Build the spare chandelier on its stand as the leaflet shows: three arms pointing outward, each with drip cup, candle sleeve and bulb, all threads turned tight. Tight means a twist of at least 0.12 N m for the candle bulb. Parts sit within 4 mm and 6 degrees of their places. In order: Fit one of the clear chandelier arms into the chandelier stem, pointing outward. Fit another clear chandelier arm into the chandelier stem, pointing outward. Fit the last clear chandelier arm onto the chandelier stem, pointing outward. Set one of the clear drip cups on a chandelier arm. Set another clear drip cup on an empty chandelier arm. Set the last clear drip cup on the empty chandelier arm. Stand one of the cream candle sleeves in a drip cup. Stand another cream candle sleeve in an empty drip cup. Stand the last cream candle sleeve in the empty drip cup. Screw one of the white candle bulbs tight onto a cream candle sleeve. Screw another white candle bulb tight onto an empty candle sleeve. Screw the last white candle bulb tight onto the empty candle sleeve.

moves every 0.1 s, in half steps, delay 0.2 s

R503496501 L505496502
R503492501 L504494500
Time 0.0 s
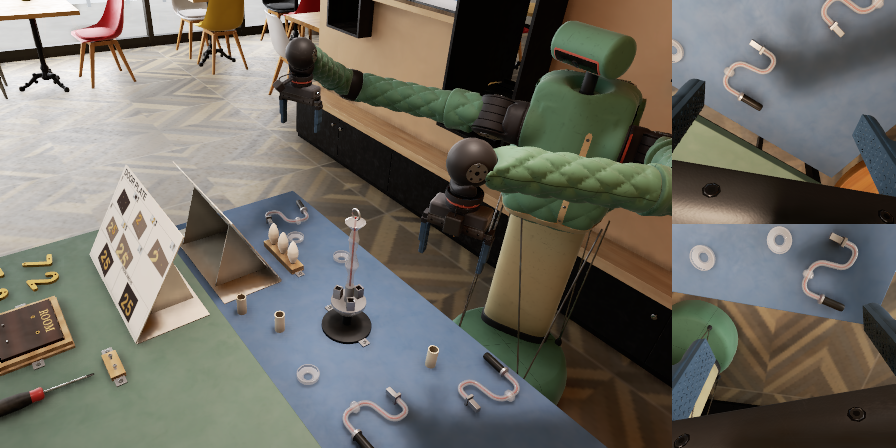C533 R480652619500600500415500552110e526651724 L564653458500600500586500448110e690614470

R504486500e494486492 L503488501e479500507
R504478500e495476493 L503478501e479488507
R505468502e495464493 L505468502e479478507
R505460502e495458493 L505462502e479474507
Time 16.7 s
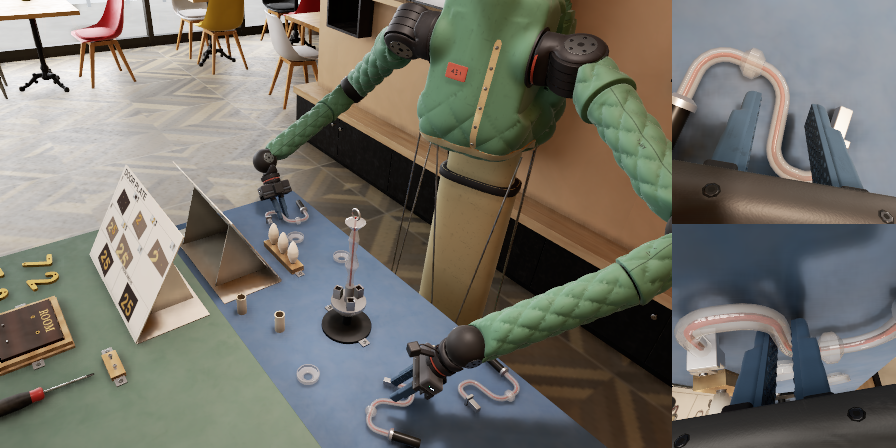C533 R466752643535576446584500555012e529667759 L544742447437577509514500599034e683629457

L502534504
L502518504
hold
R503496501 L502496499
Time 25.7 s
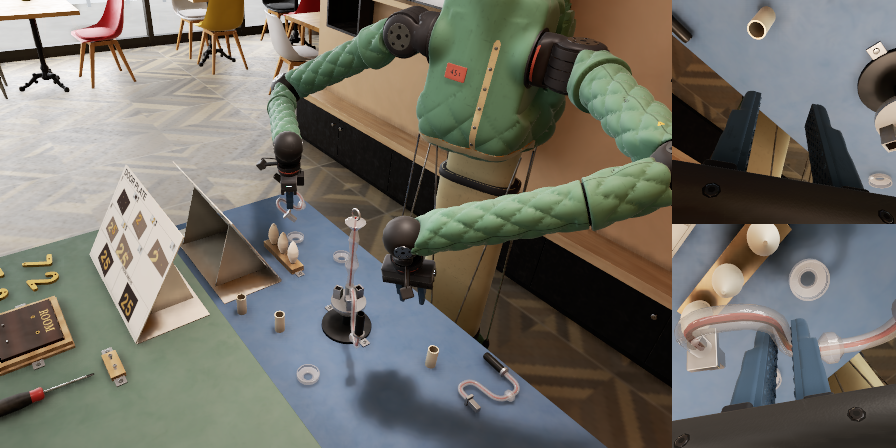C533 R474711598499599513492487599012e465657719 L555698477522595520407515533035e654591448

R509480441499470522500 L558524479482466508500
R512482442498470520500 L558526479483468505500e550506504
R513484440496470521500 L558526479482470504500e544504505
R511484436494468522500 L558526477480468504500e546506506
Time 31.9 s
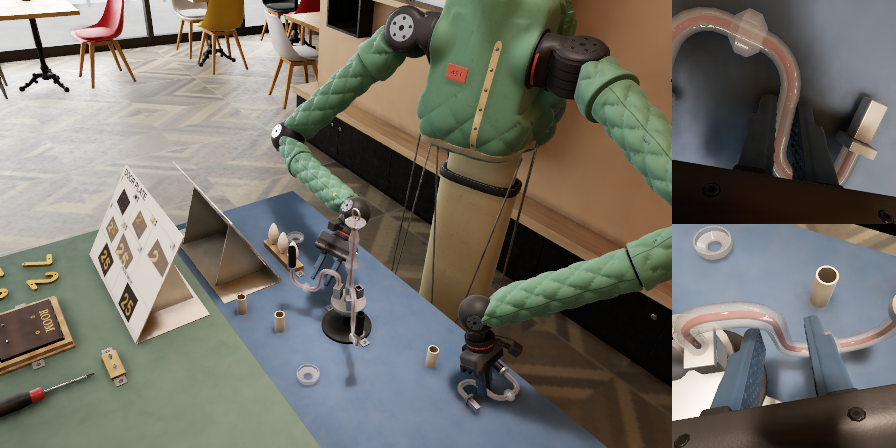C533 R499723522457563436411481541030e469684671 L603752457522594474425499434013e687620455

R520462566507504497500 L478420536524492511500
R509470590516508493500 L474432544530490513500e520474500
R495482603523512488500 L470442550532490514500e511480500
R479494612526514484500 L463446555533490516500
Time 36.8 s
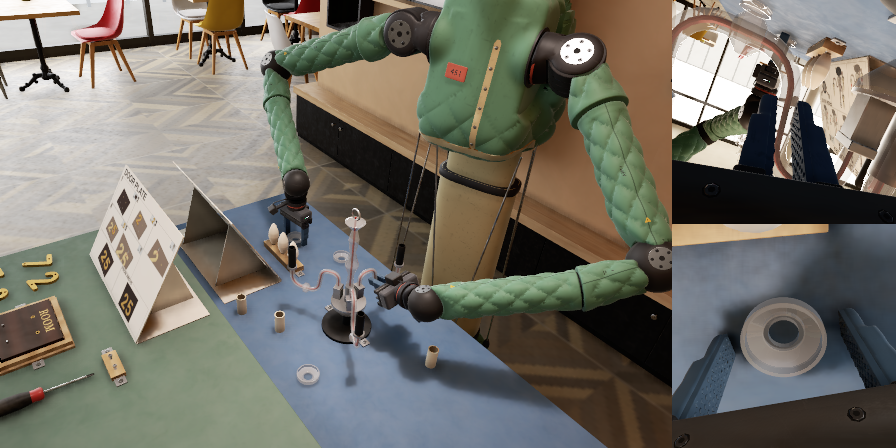C533 R478753613500600500431500573078e455638721 L536723527451533580420518443013e681659471

R503496501501500502460
R503496501501500502490
R502496499500500500490
R502498499500500500490
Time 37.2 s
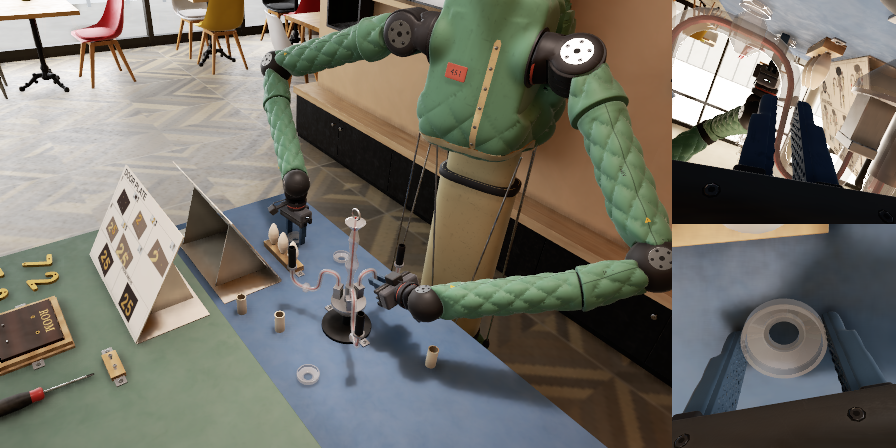C533 R478753613500600500431500573055e456638721 L536723527451533580419518443013e681660471

hold
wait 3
L503500501500500500518
hold
hold
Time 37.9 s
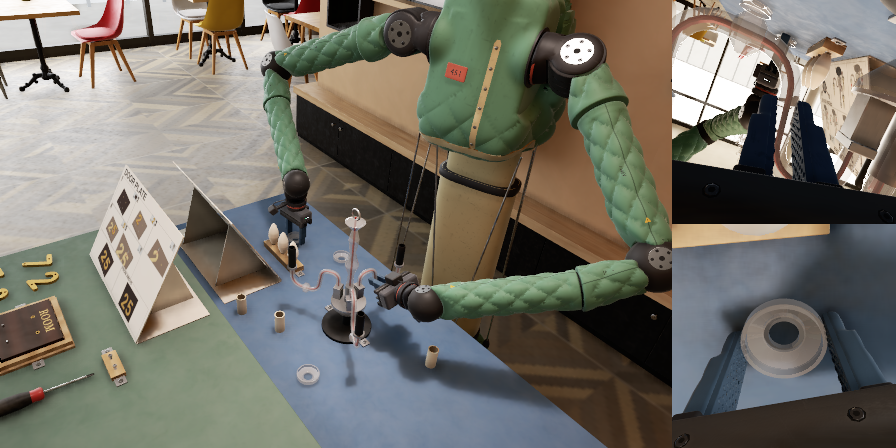C533 R478753613500600500431500573055e456638721 L536723527451533580419518444013e681660471

hold
hold
hold
R503484501 L509494492
R504462500 L518488477
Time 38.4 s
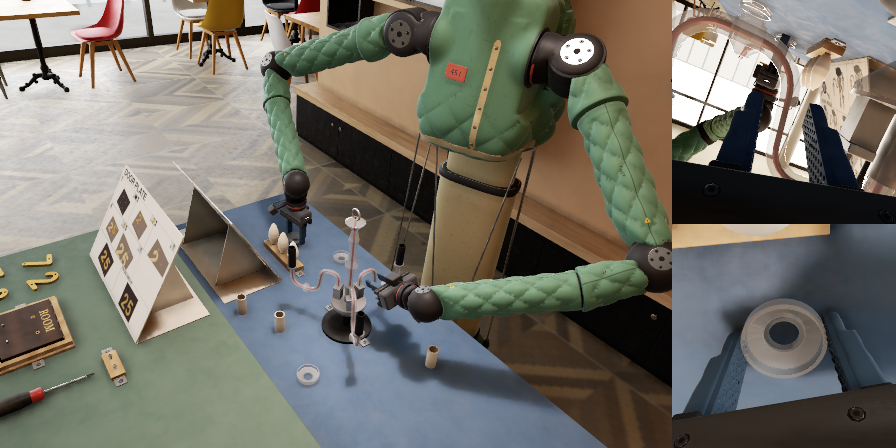C533 R478753613500600500431500573055e456638721 L536723527451533581420518443031e681660471

R503438492 L525480463499500498500
R503414481 L529474452
R505404467 L521462443496504495500
R508406453 L509448435491510489500
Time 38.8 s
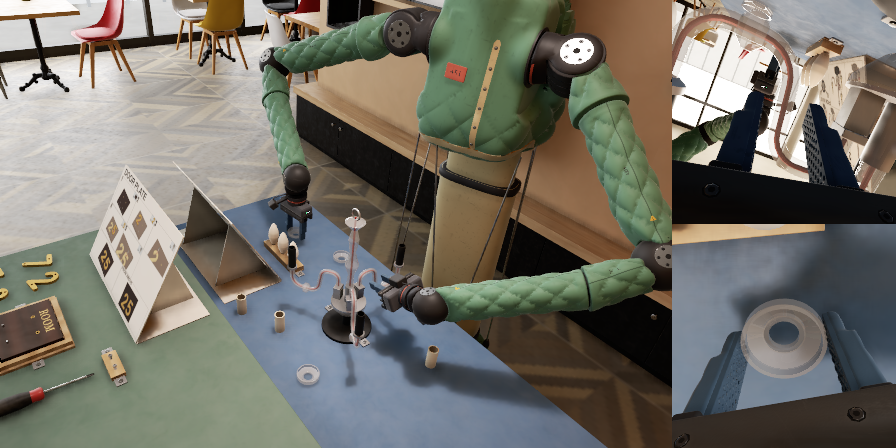C533 R478746612499600500431500573055e454634722 L539721522451534580420519443031e684657470

R506412439 L494438435484516483500
R507420431 L482440443479518481500
R508422424499500498500 L468438446477520482500
R511426421 L461442451475520483500
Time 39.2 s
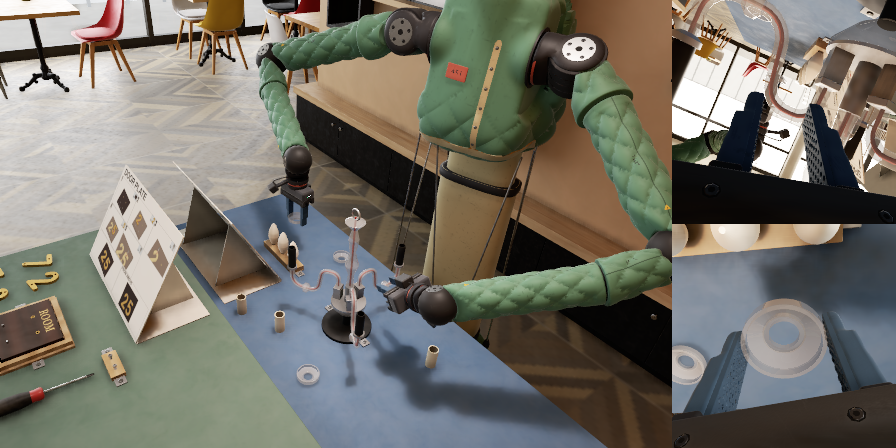C533 R479726602500600500431500573055e451632719 L541711509460543581418521447031e682645463

R511430419 L456448458473520483540
R513428414 L449452457472520486540
R511432410500500500500 L440464458471522489540
R509438406e490554393 L435476461472522490529e380450491
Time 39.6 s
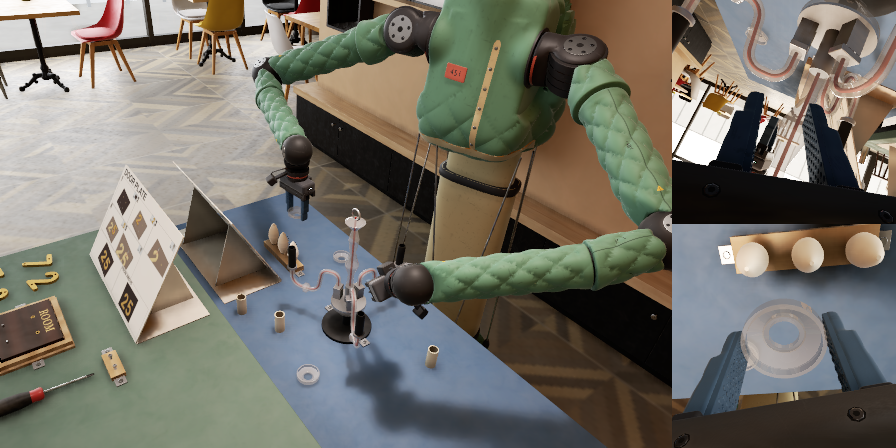C533 R480712587501600500431500573055e449642706 L534701499476560577414523455031e666630455

R506448404 L430488461471520493500
R504460400499500498500 L430502459470520496500
R501474397 L435514456470522496500
R497486394 L441520454471522498500
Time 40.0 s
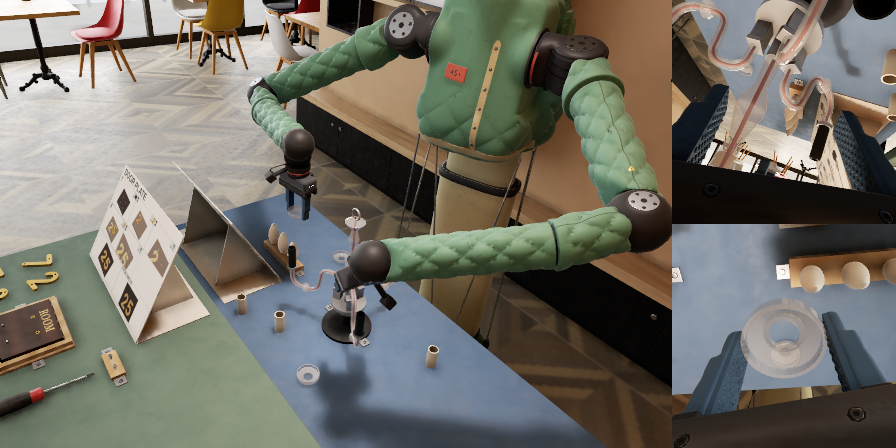C533 R482698566501600500431500573055e448653685 L519694489493576565409522464078e643618453

R497498403 L449532453472522501500
R496510417 L457548456471522504500
R497516438 L468560462469522505500
R499518463 L476566471470522506500
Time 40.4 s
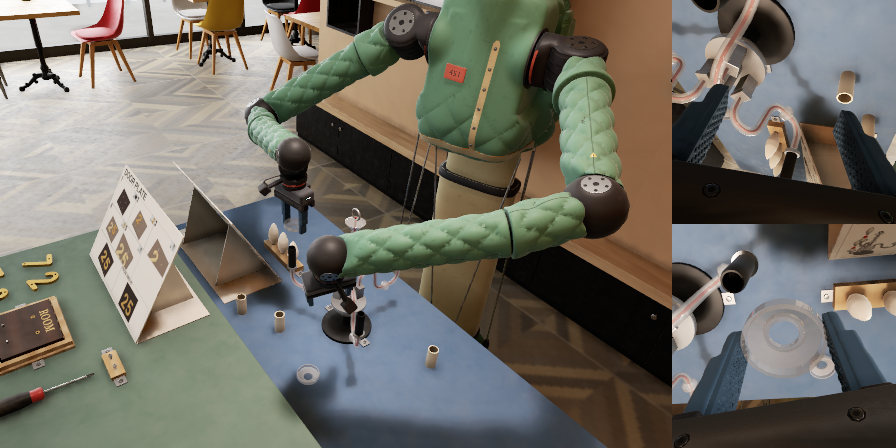C533 R481694541502600500431501573055e449662661 L503700477505589545404517477078e623614456

R501514482 L483574477473524508500
R501506497498500501500 L488576481473524508500
R503500501 L492576486474522509500
L495578489474522511500
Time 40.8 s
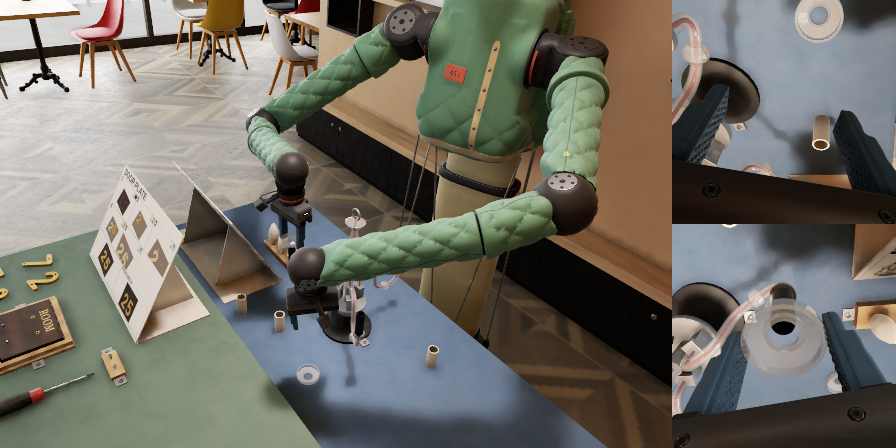C533 R480698531502600500431501573055e451665653 L497712471507596526401511489078e612615460

L500578489479520511500
L499572494484516509500
L501562497490510507500e473536523
L503542501495506504500
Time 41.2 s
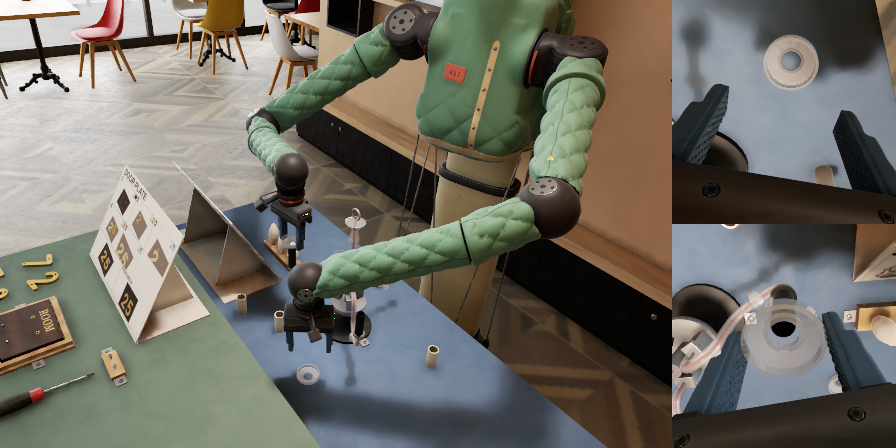C533 R480699531502600499431502572055e451665653 L495729467504600507400504505078e608621463

L503522501496502502500
L502508504
hold
hold
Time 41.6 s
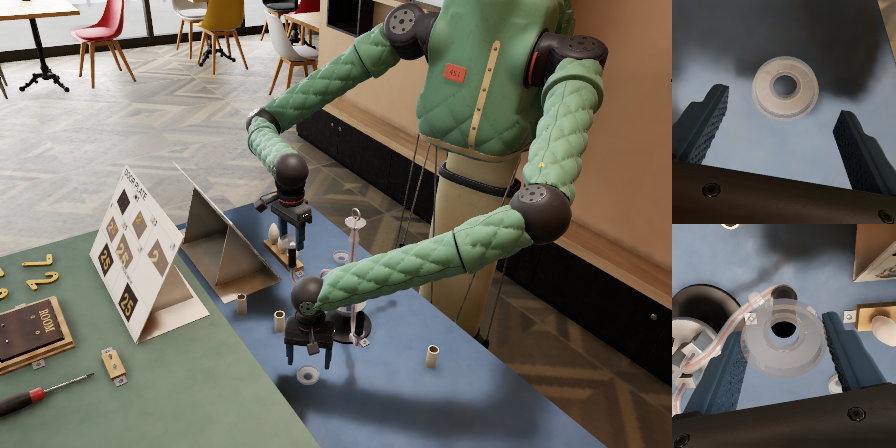C533 R479699531502600499431502573055e451665653 L494742466500600500401500512078e606625465

hold
hold
R504496500 L504496500
hold
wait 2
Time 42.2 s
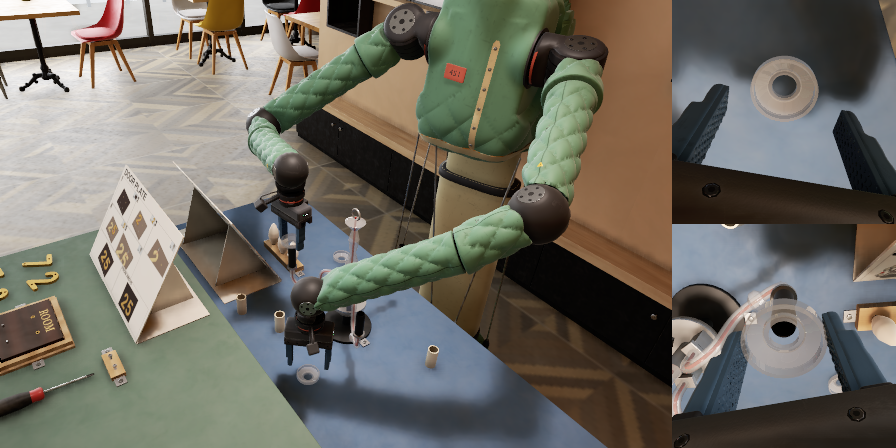C533 R480699531502600499431502573055e451665653 L494742466500600500401500512078e606625465

R503504501 L503512501
R503512501 L503526501
R503514501 L503536501
R504516498 L503538501
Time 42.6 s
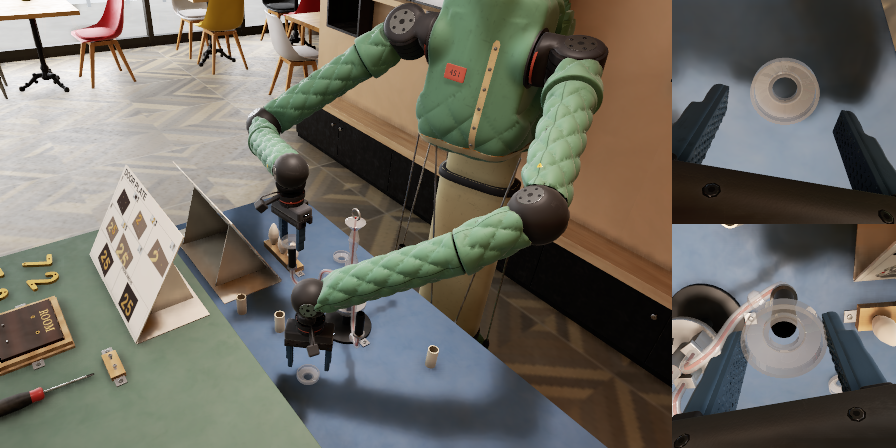C533 R480700531502600499431502573055e451665653 L494745466500600500401500512078e605626466

R504526498 L503532501501500502500
R504538500 L503520501
R505544502 L504510500
R504542500
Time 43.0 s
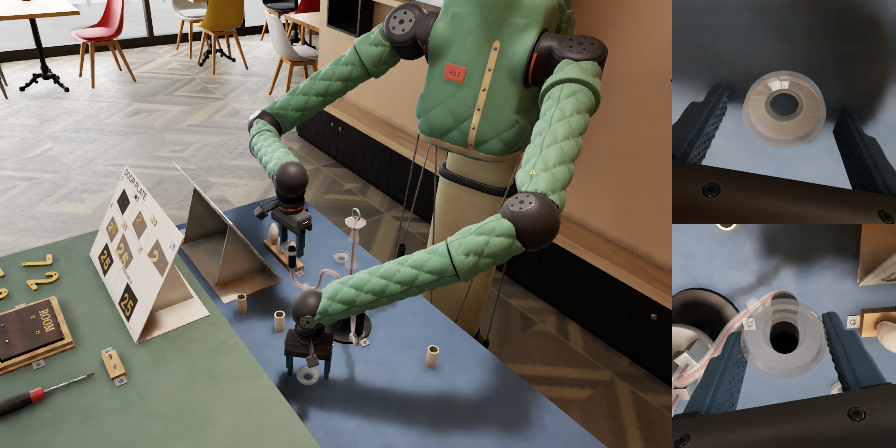C533 R480706531502600499431502573055e452667653 L494753466500600500401500512078e604631468

R504536500
R504530500
R503516501
hold
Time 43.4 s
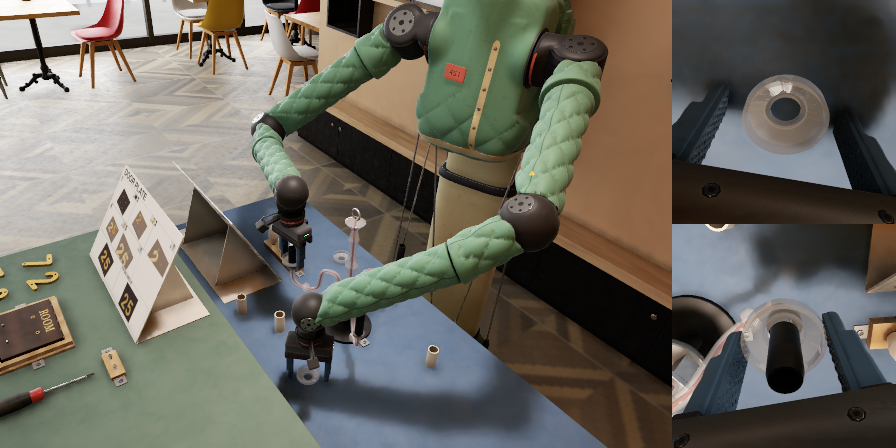C533 R480714531502600500431502573055e455670655 L494754466500600500401500512078e604632469

hold
L503496501500500500460
L503496501500500500460
L503496501500500500460
L503496501500500500460
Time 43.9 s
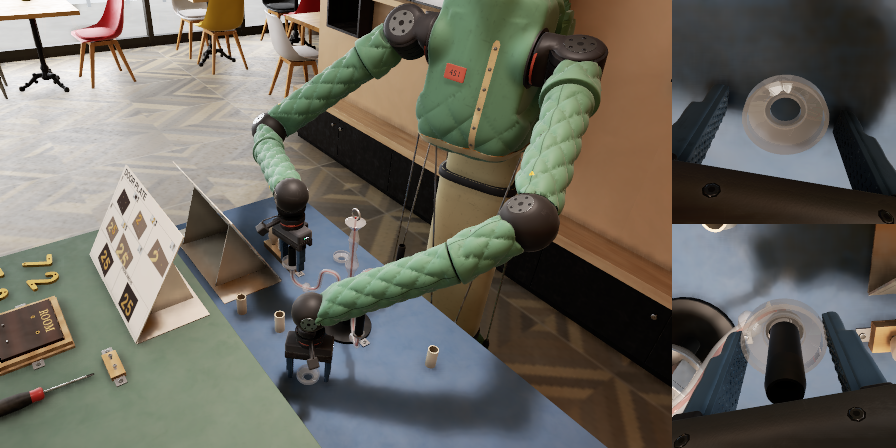C533 R480716531502600499431502573055e455670655 L494754466500600500401500512078e604632469

L503496501500500500490
L503496501500500500490
L503496501500500500490
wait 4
R503498501500500500517
hold
hold
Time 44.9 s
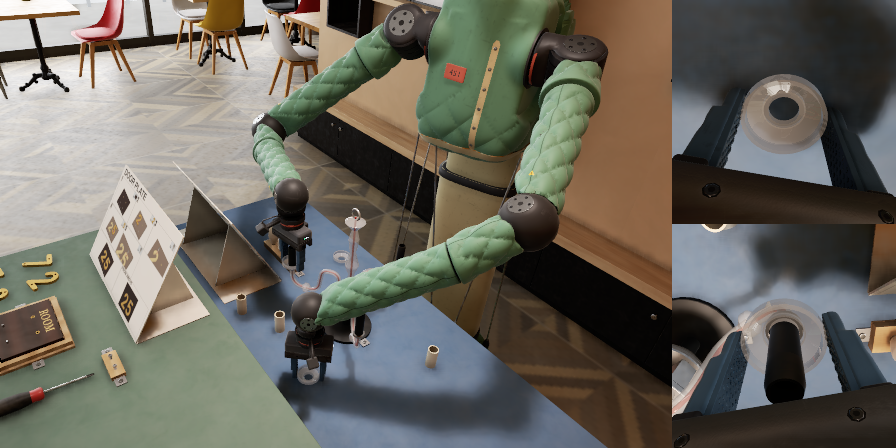C533 R480716531502600499431502573055e455670655 L494753466500600500401500512056e604632469

hold
hold
hold
R502486499 L503486501
R502466499 L503466501
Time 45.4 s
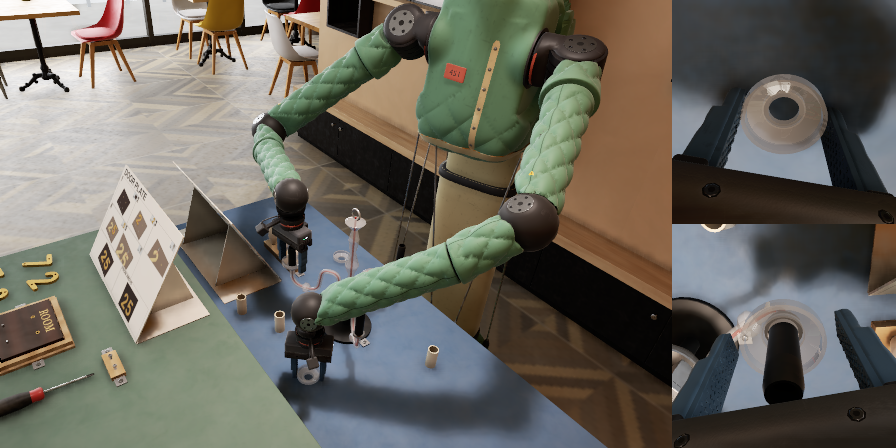C533 R480717531502600499431502573072e455670655 L494753466500600500401500512056e604632469

R508452509 L502440499
R521450528e488484503 L504416500
R532454549 L505400502
R544460570 L505392502
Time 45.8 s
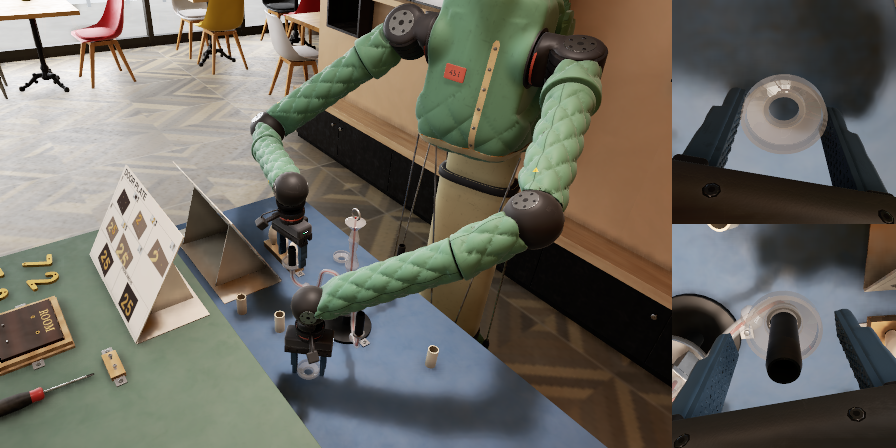C533 R480711532502600499431502573072e454669655 L494747466500600500401500512056e605628466

R554476583500496500500 L510394502
R557492586501490502500 L512396503e511450484
R558512582503484501506 L516398502502500499500e515448485
R556530578502476499500 L520396502e521448484
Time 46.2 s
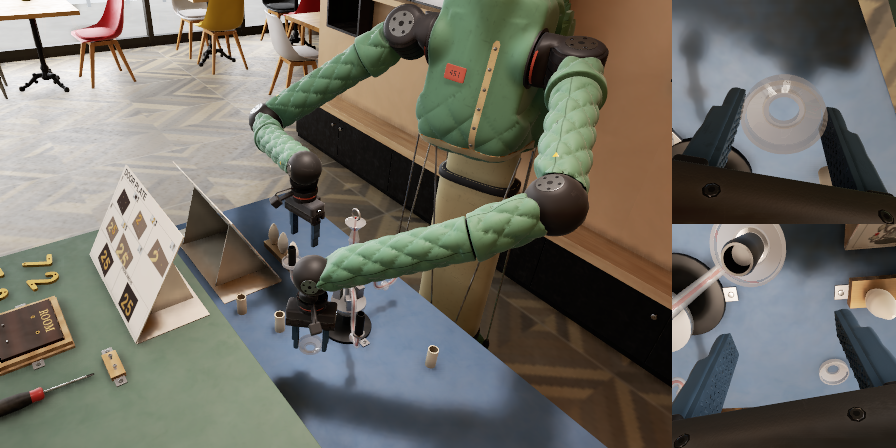C533 R487703543502600499431502572072e452665666 L495727466500600500401500512056e611615460

R554546573502470499500 L536404502e530452483
R550556570501470502500 L553412505502500499500
R548564566501470502500 L570430506
R545568563500470500500 L583456510
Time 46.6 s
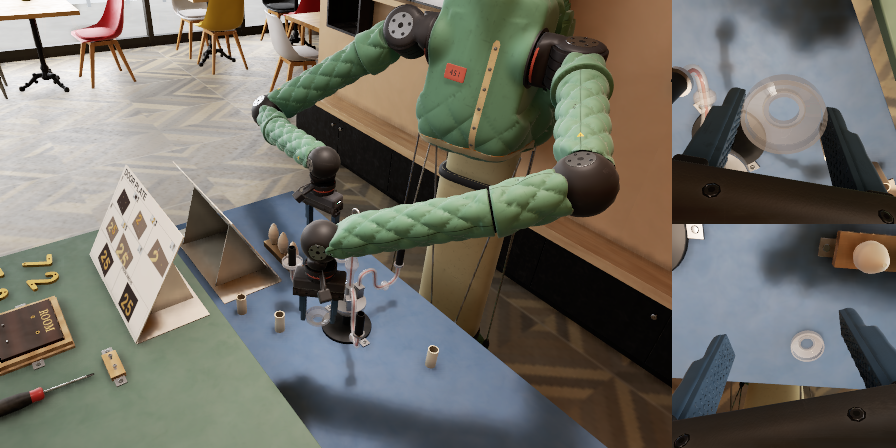C533 R501709563501600500419501559078e453663679 L500703467500600500401500512056e618601455

R543572560500468500500 L580486509502500499500
R540574557500468500500 L570514506
R535568550500474500500 L551528502
R529560542500480500500 L529530501
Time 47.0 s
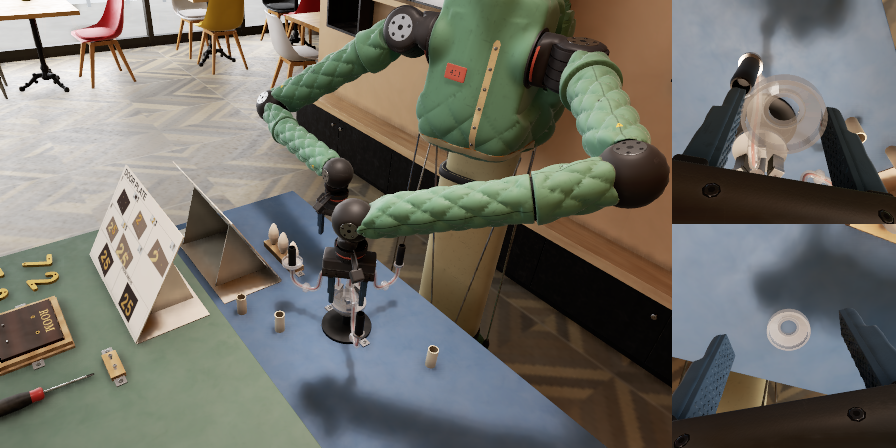C533 R509723576500600500409500541078e455663690 L514692469500600501401499511056e634595451

R519548529500486500500 L512520503
R512536519 L507508501
R508520509501498502500
R506506504
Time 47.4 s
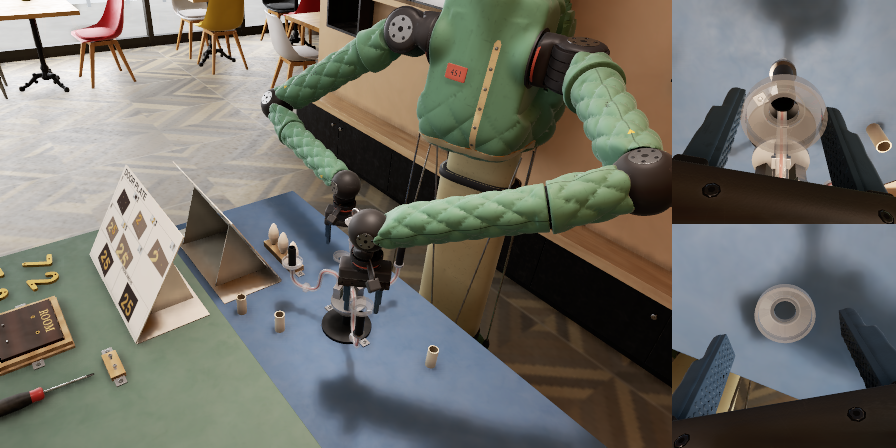C533 R516738586500600500403500523078e458664696 L523698469500600501401500511056e640598450

hold
hold
hold
R501512502e497500493 L501504502
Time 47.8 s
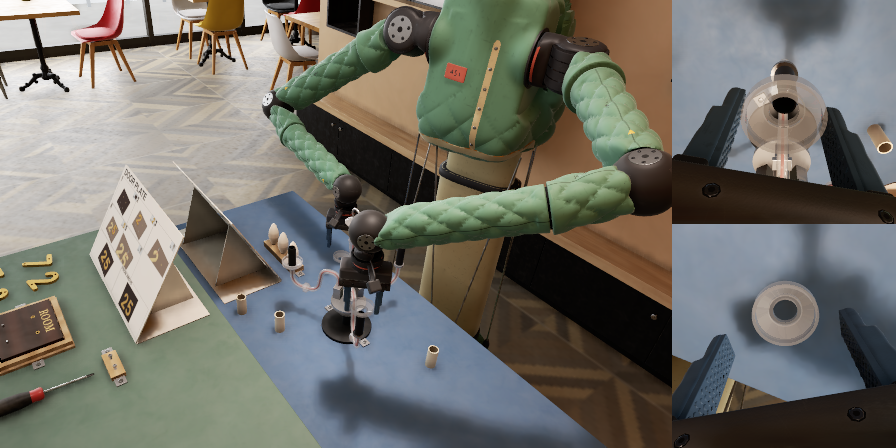C533 R517742587500600500402499521078e459665696 L523699469500600501401500511056e640598450

R501528502499500498500 L501512502503500501500
R501538502 L503516501
R501540502 L503518501
R503532501 L503526501
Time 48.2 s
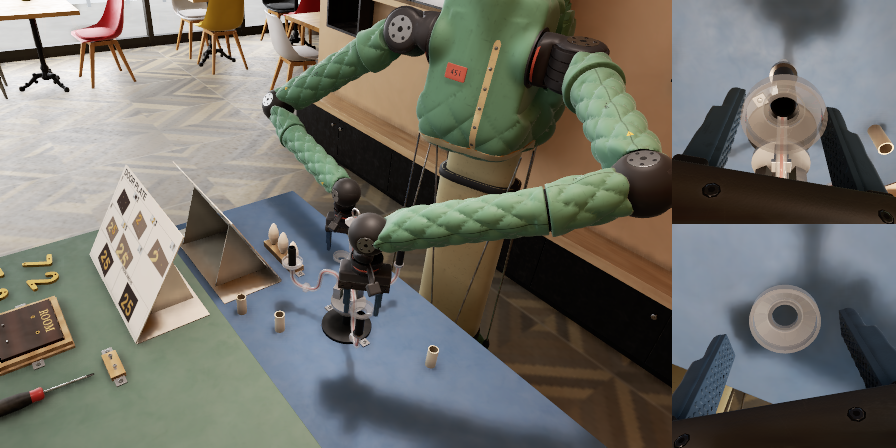C533 R517745588500600500402500521078e459665696 L523700469500600502401500511056e640599450

R503522501 L503538501e483522505
L503544503
L503544503
L503536501498500501500
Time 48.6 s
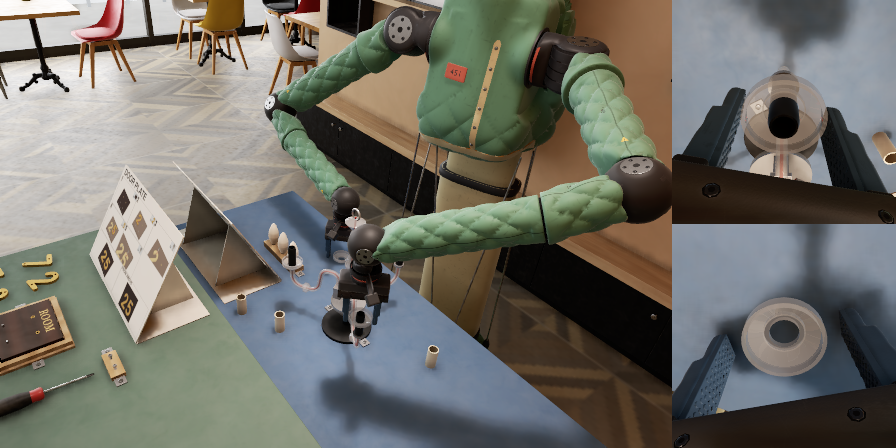C533 R517753588501600500402501521078e461667696 L523707469500600503401499511056e639602450

R503498501 L503528501
L503514501
hold
hold
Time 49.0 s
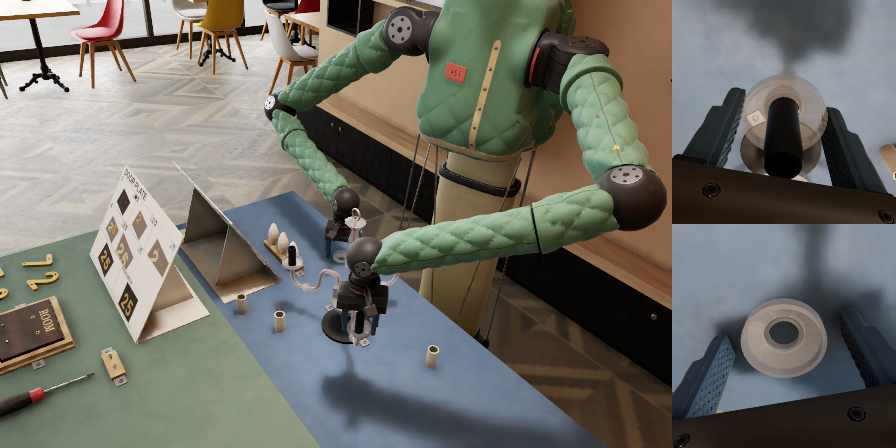C533 R517753588501600500402501521078e461667696 L523716470500600502401499512056e637607451

R502498499500500500460 L504498500
R502498499500500500460
R503498501500500500460
R503496501501500502460 L503498501
R503496501499500503490
